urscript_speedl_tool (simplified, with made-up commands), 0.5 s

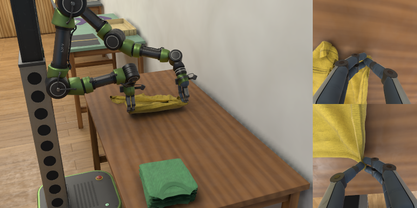R -158 816 1658, 0 100 1, 30 1 -95, 0, tips 0 -9 146, 12 5 147, -12 5 147. L 137 818 1753, 12 99 -5, 30 -9 -95, 0, tips 0 6 146, 12 -4 148, -12 -4 148. Base. Camera 876, -1 43 90, 100 3 0

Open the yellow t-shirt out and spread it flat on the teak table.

right: speedl(in_tool([0.000, 0.000, -0.109, 0.00, 0.00, 0.00]), a=5)
right: rq_move(255)
right: set_thumb([0.000, 0.000, 0.000])
right: set_index([0.000, 0.000, 0.000])
right: set_middle([0.000, 0.000, 0.000])
left: speedl(in_tool([0.010, 0.010, -0.109, 0.00, 0.00, 0.00]), a=5)
left: rq_move(254)
left: set_thumb([0.000, 0.000, 0.000])
left: set_index([0.000, 0.000, 0.000])
left: set_middle([0.000, 0.000, 0.000])
set_base([0.000, 0.000, 0.000])
